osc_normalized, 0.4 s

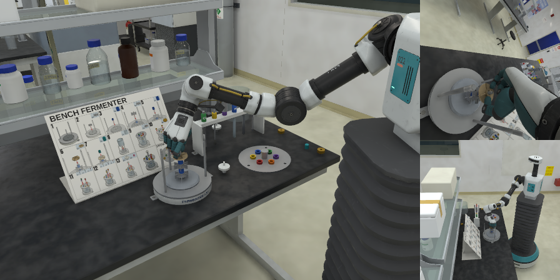R 619 -262 127, 22 -7 -97, 33 95 0, 12, tips 18 27 108, 18 64 108, 6 45 63, -10 42 56, -22 42 51. Base. Camera 567 758 710, -5 -88 -46, -100 7 -4

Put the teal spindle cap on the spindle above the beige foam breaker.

[0.002, 0.003, 0.029, 0.000, 0.000, 0.000, 0.69, -0.006, 0.019, -0.009, -0.001, -0.008, -0.006, 0.000, -0.001, 0.044, 0.004, -0.008, 0.033, -0.002, -0.003, 0.037, 0.000, 0.000, 0.000]
